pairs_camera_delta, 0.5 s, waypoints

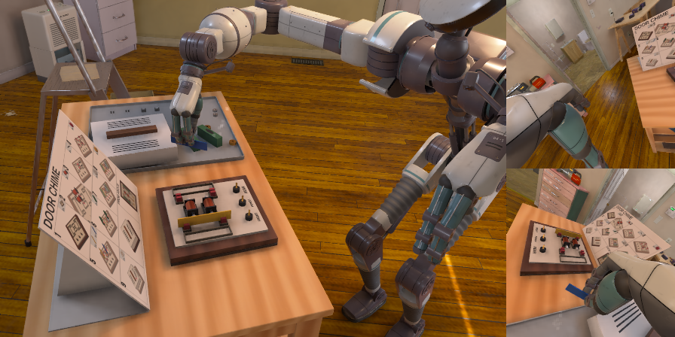R -184 -90 1216, -5 83 55, -35 51 -79, 0, tips 21 49 153, 34 67 154, 9 68 154. L 304 88 663, -5 82 57, 72 -37 59, 119, tips 22 14 152, 30 -130 154, 6 -130 154. Base. Camera 732, 5 -82 -57

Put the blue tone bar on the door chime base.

R: position x=+31 y=+80 z=-121 rotation rx=+0.2 ry=-23.4 rz=-16.4 grip=+1 thumb thumb_x=+1 thumb_y=+12 thumb_z=-4 index index_x=-2 index_y=-6 index_z=-3 middle middle_x=-1 middle_y=-6 middle_z=-3 | L: position x=+0 y=+0 z=+0 rotation rx=+0.1 ry=+0.0 rz=+0.0 | base forward=+0 left=+0 turn_left=+0.0
